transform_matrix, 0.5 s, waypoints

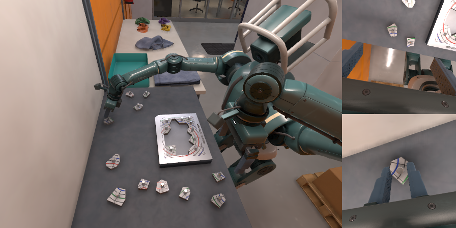R 716 -148 68, 42 -2 -91, -8 -100 -1, 26. L 285 304 324, 0 0 -100, 0 -100 0, 110. Base. Camera 502 551 693, -14 -72 -68, -99 13 6
right matrix: 0.902 -0.078 0.424 0.716 -0.075 -0.997 -0.024 -0.148 0.424 -0.010 -0.906 0.068; gripper: 0.026
left matrix: 1.000 0.000 0.001 0.285 0.000 -1.000 -0.001 0.304 0.001 0.001 -1.000 0.324; gripper: 0.110
base: 0.000 0.000 0.000

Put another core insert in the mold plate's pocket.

right matrix: 0.900 -0.079 0.428 0.715 -0.076 -0.997 -0.025 -0.146 0.428 -0.010 -0.904 0.034
